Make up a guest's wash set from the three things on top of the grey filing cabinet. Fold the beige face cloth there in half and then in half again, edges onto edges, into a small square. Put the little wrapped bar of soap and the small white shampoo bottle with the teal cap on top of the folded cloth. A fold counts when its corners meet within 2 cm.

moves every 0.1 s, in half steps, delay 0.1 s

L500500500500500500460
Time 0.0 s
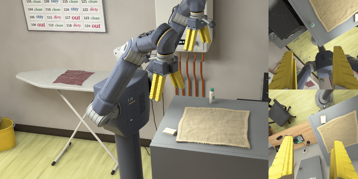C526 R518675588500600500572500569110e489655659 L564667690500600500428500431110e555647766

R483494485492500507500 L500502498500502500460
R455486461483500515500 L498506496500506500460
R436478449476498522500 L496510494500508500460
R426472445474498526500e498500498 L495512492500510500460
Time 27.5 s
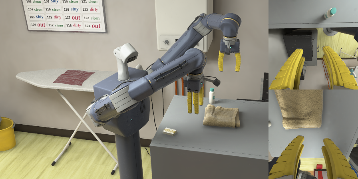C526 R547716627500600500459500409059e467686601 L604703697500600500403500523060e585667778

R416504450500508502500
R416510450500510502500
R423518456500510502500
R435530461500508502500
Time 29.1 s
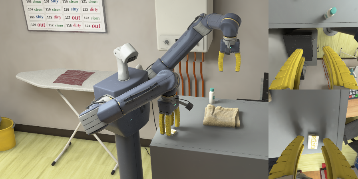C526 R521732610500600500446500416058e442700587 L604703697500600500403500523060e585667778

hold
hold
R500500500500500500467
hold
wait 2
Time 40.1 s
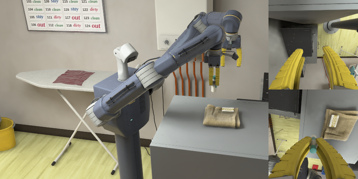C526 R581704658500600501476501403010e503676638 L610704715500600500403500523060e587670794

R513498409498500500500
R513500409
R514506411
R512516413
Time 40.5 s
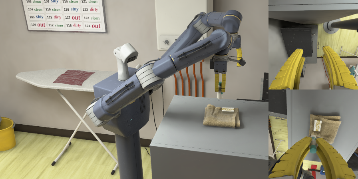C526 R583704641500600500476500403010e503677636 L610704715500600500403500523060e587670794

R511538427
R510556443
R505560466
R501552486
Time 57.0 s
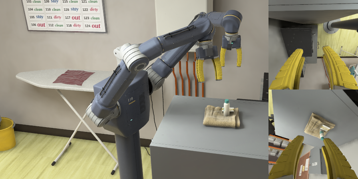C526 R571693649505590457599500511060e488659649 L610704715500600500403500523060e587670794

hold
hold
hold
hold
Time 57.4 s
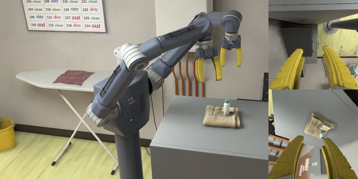C526 R571693649505590457599500511060e488659649 L610704715500600500403500523060e587670794

done
